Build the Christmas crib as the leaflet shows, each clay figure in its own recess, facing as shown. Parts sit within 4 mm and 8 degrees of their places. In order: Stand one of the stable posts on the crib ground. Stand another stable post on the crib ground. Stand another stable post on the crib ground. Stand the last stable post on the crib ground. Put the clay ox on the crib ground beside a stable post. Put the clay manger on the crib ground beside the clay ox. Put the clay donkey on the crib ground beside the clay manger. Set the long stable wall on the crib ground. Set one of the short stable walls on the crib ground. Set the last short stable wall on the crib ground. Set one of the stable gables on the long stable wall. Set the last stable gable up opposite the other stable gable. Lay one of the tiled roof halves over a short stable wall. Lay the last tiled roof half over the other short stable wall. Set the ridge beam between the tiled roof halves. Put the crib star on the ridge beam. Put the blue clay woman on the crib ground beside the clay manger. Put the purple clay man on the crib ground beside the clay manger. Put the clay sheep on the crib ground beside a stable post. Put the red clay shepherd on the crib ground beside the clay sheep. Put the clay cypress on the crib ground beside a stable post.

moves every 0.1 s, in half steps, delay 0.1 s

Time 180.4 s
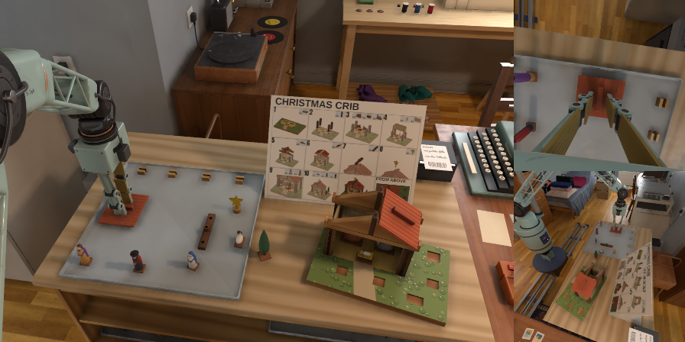C543 R398714450500600500516500599029e408566350

hold
hold
hold
R500498500
R500492500
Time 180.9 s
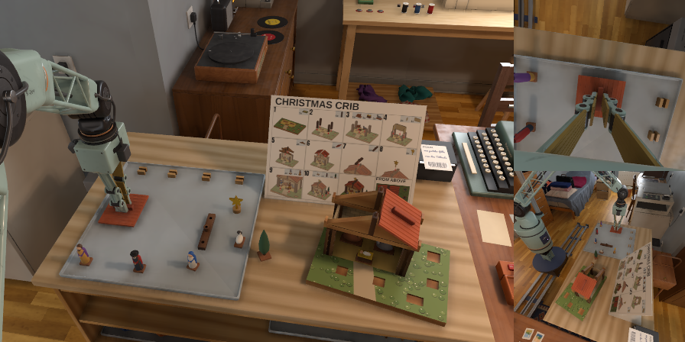C543 R398714450500600500516500599013e408566350

R500482500
R500472500
R500466500
R500468500500500500500
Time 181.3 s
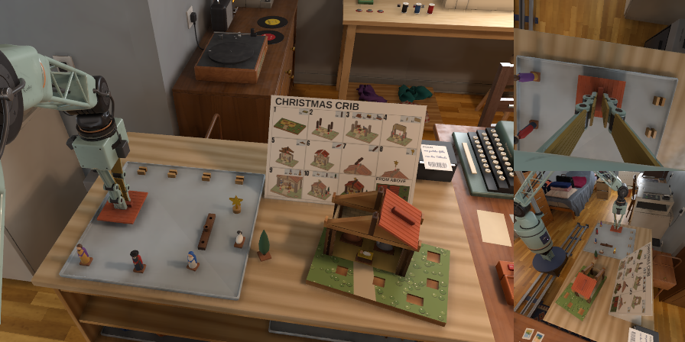C543 R398709450500600500516500599013e408564348

R500476500
R500488500
hold
hold
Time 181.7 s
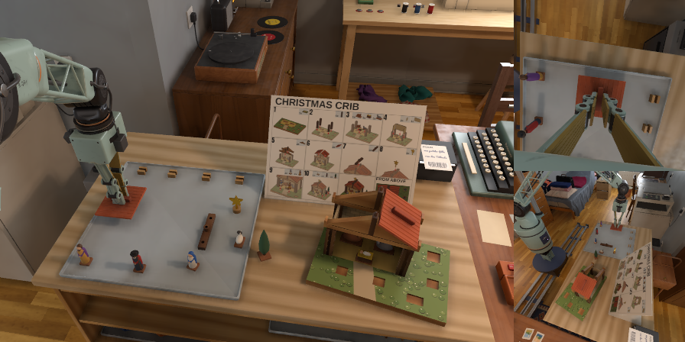C543 R398705449500600500516500599013e408563347

R504488499
R510476497
R525462494
R544460489499502498500
R569458483497502495500
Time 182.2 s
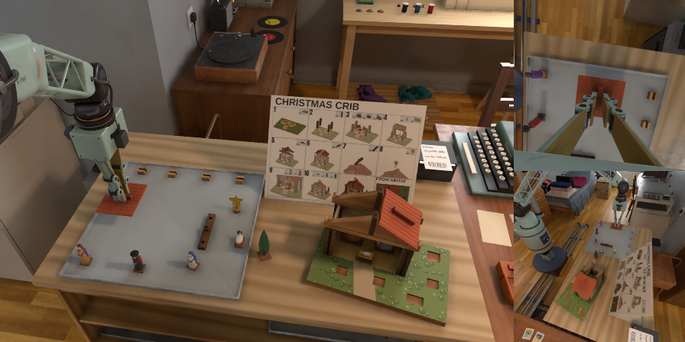C543 R400701449500600500515500599013e410560346

R587458480496504491500
R601462477495504489500
R603464476495506486500
R608470475494506485500
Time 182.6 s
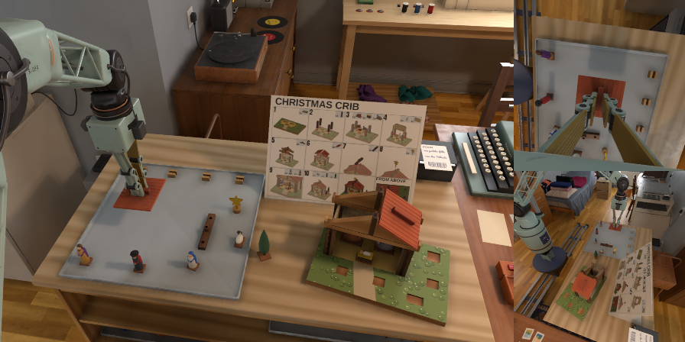C543 R420692445505600498518501598013e419553340

R606474477494506485500
R609476477494506485500
R609476477494506485500
R610480476495504482500
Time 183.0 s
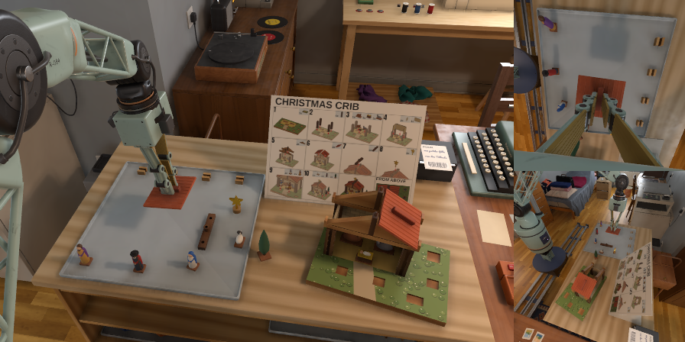C543 R439687440512599495522502597013e425551338

R609480477496504483500
R609482477496506483500
R610482476494506485500
R610482476496506483500
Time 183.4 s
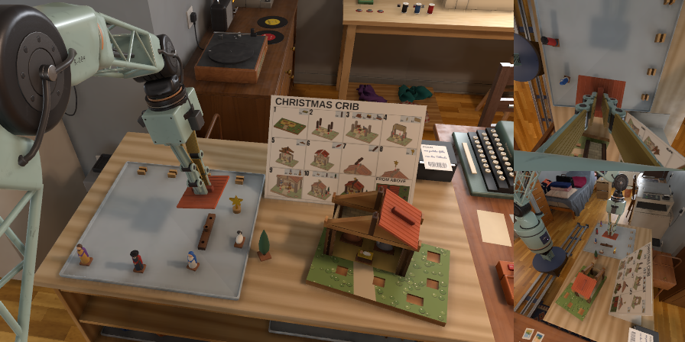C543 R461683436521598492526502597013e433550336

R609482477496506483500
R609482477496504483500
R611484477496504483500
R610482476496504483500
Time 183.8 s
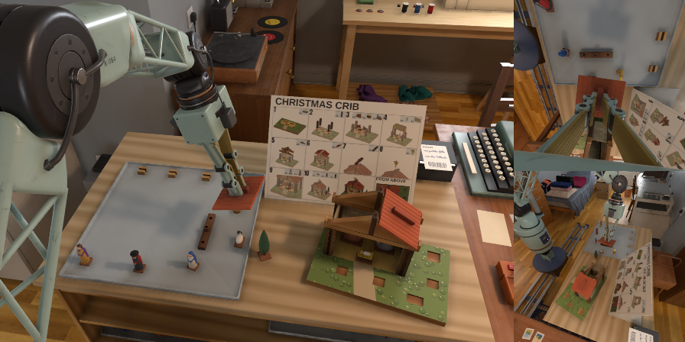C543 R487679430530595488530503595013e443549334

R610484479497506482500
R610482479497506482500
R610484479498504484500
R610482476498502487500
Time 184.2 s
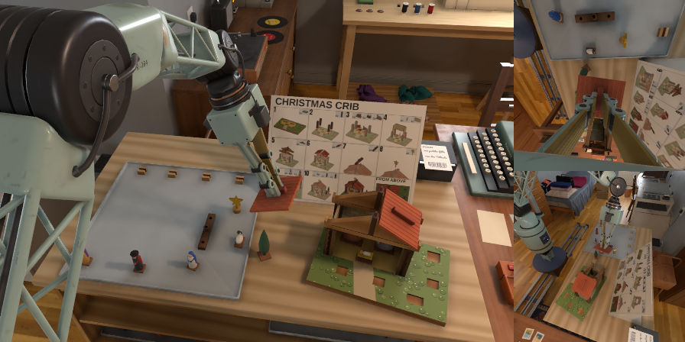C543 R506676426537592485534501594013e449550334

R609484477497502490500
R610482479499502491500
R608486480
R597488481
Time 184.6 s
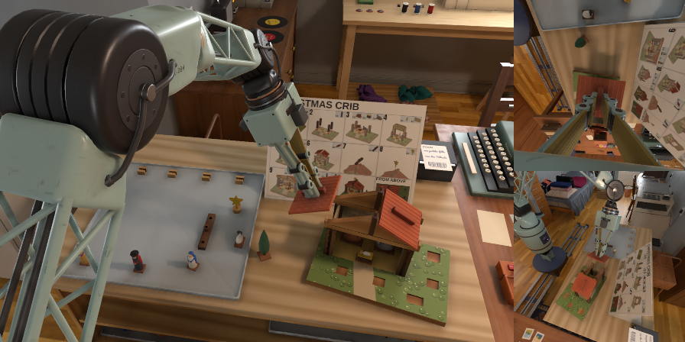C543 R531672421542589483536501593013e461552331

R580492485
R556498490
R535506495
R518514497
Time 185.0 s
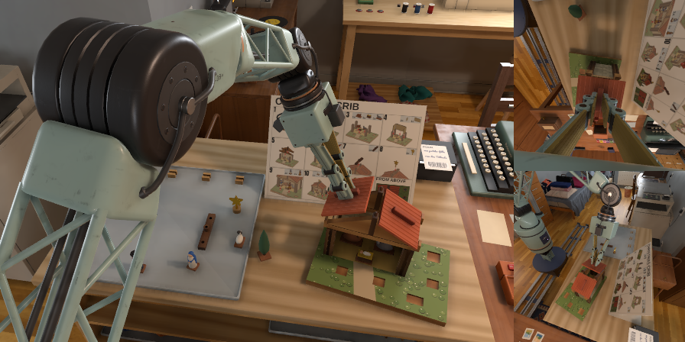C543 R547671418542589483536500593013e468553330

R507518500
R500514500
hold
hold
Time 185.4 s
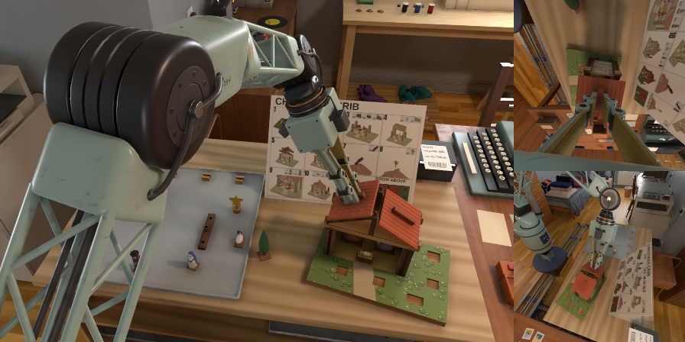C543 R548674418544588483536500593013e468554331

hold
hold
R500504500
R501510502
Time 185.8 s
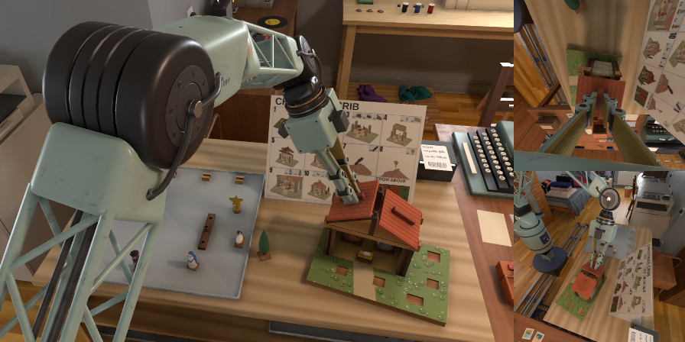C543 R548674418544588484536500593013e468554331

R501514502
R500512500
R499510498
R500510500
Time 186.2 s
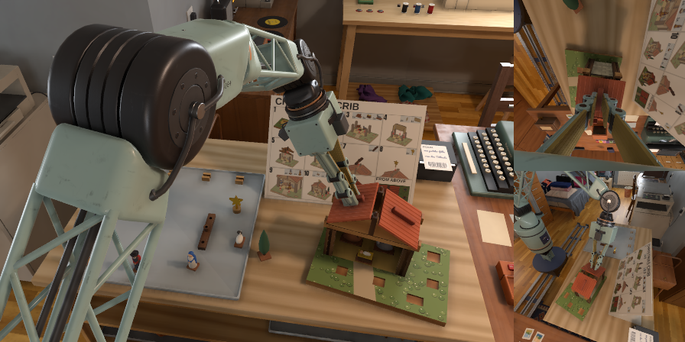C543 R548676418544588483536500593013e469555332

R500512500
R500510500
R500506500
hold
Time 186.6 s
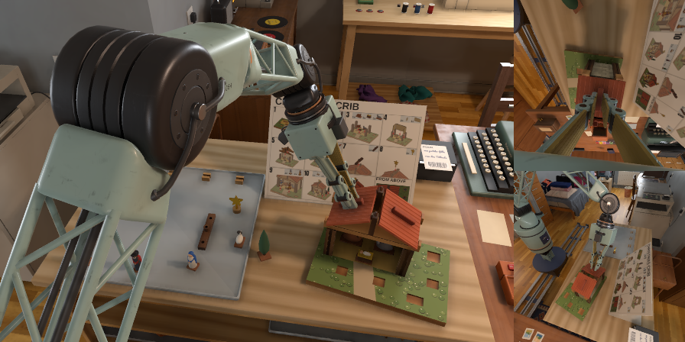C543 R548678418544588483536500593013e469555332

hold
R500500500500500500513
hold
hold
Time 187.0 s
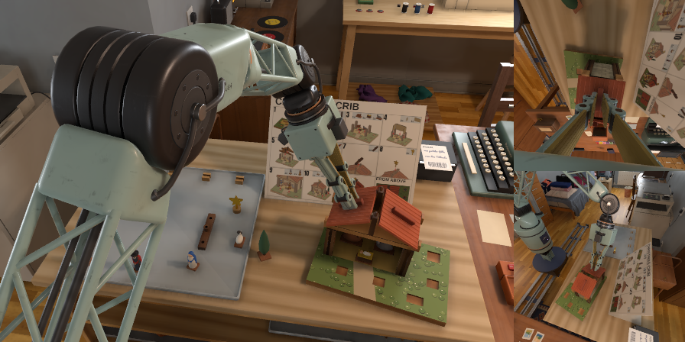C543 R548679418544588483536500593023e469556332

hold
R498494501
R491480504
R479462508498498501500
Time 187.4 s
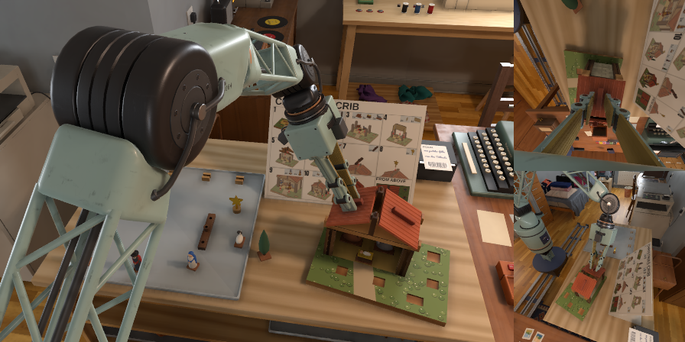C543 R548678418544588483536500593026e469555332

R464448511498494504500
R450450513493486507500
R439460514491476511500
R434478515489470515512
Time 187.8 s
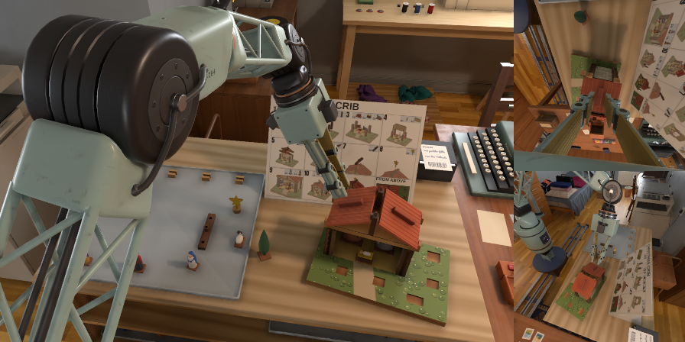C543 R538667421541590484526505596026e463551330

R434490510489466515500
R432502511489464515500
R431510507490466517500
R433516506490466517500
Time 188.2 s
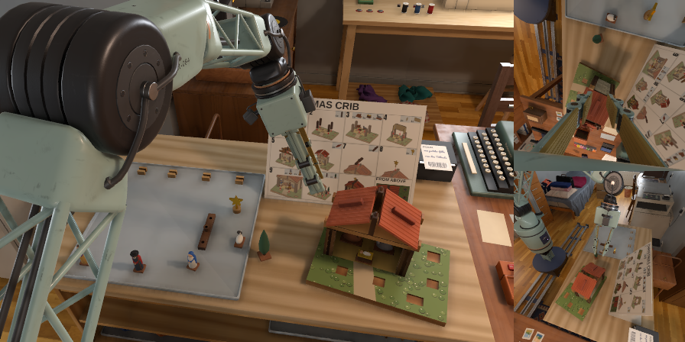C543 R525666422537592487504513599038e459548329

R435520505490464517500
R432524504491464519500
R437526501493464517500
R436524499493464517500
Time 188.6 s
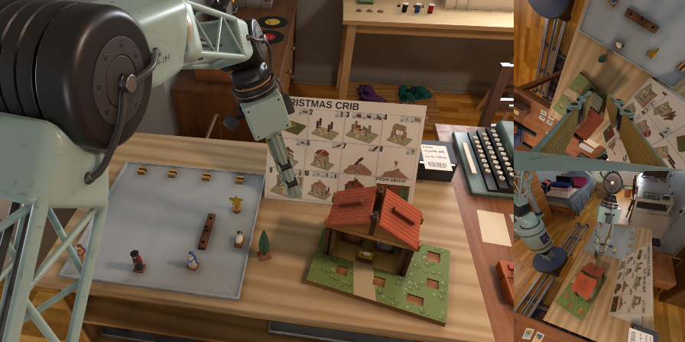C543 R512671423530595489477519595038e455546328

R433520499494464516500
R432516504494464516500
R434514507496464515500
R435516509496464515500
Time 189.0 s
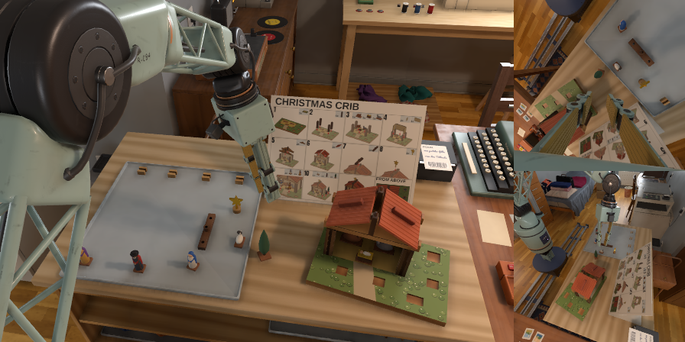C543 R498675423523597491451519585038e451544327

R433518509496462515500
R434518510496462515500
R436520511498462514500
R436522511499464516500
